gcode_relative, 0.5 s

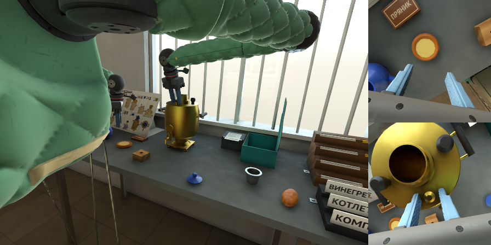R 680 -27 275, 25 -9 -96, -31 -95 0, 34. L 558 255 145, 0 -1 -100, -77 -64 1, 62. Base. Camera -143 -465 437, 87 41 -28, 44 -90 3

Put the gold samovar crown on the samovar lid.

T1 G91 G1 X-16.1 Y-60.9 Z45.3 A0.3 B1.8 C-5.2 S34.2
T2 G91 G1 X89.6 Y-32.2 Z47.3 A-0.3 B-0.8 C2.0 S110.0
